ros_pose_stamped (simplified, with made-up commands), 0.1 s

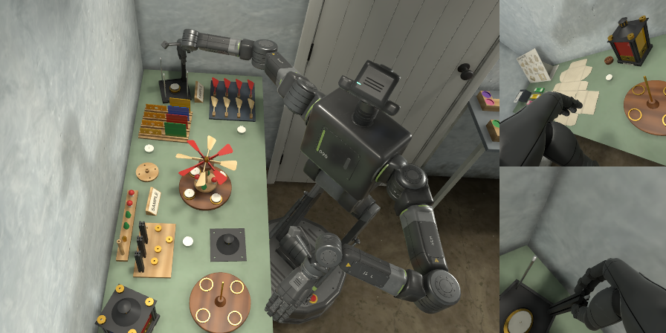R 23 -875 148, -2 -1 -100, -43 -90 2, 14, tips 16 32 124, 24 61 125, 7 60 125, -10 43 56, -22 42 51. L 483 203 287, 0 0 -100, -100 0 0, 96, tips 15 12 123, 21 -106 124, 4 -106 125, -13 -107 122, -28 -104 102. Base. Camera 933 370 1521, -45 -37 -81, -74 67 10
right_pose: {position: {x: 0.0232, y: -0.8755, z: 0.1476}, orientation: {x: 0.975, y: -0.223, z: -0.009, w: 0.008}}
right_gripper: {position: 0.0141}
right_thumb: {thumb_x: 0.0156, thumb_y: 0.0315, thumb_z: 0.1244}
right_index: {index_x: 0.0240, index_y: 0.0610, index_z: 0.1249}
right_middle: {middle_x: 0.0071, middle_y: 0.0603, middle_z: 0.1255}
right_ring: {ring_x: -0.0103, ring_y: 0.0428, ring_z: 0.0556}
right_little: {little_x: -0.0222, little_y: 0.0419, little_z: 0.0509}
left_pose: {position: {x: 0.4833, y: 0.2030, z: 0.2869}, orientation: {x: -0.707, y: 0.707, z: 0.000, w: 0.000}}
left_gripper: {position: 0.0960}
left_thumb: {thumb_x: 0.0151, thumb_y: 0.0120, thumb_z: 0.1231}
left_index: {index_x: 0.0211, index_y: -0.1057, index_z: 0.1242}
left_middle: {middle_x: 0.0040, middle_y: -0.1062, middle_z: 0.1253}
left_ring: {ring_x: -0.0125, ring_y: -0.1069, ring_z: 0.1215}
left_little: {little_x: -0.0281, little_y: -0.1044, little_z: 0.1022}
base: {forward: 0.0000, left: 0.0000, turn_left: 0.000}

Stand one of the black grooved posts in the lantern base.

right_pose: {position: {x: 0.0232, y: -0.8755, z: 0.1464}, orientation: {x: 0.975, y: -0.223, z: -0.009, w: 0.008}}
right_gripper: {position: 0.0163}
right_thumb: {thumb_x: 0.0155, thumb_y: 0.0300, thumb_z: 0.1244}
right_index: {index_x: 0.0238, index_y: 0.0621, index_z: 0.1249}
right_middle: {middle_x: 0.0071, middle_y: 0.0618, middle_z: 0.1255}
right_ring: {ring_x: -0.0106, ring_y: 0.0422, ring_z: 0.0560}
right_little: {little_x: -0.0218, little_y: 0.0419, little_z: 0.0510}
left_pose: {position: {x: 0.4833, y: 0.2029, z: 0.2869}, orientation: {x: -0.707, y: 0.707, z: 0.000, w: -0.001}}
base: {forward: 0.0001, left: 0.0001, turn_left: 0.001}
